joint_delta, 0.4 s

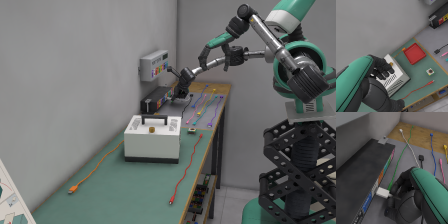R joints 93 20 -98 74 -135 97 -24, 657 -153 26, 46 0 -89, 1 -100 0, 2, tips 17 35 106, 18 59 108, 6 43 74, -10 40 66, -21 39 60. L joints -30 84 85 131 94 -96 36, 373 332 307, 0 0 -100, -100 0 0, 61, tips 15 -9 125, 21 -85 126, 4 -85 125, -12 -86 122, -27 -87 110. Torso joints 192. Base. Camera 218 1621 538, 24 -92 -30, -97 -26 1

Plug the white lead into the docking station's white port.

R500504499501499497499498t500502500i500497500m500500500r500500499l500500500 L500500500500500500500501t500500500i500501500m500500500r500500500l500500500 B500500500
